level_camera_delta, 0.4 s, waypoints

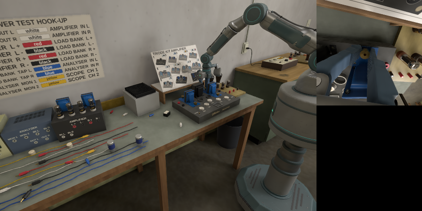R 357 532 1207, 6 100 4, 92 -7 39, 22. Base. Camera 589, -3 49 87, 100 7 0

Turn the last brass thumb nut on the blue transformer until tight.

R499500491499593500490 B500500500
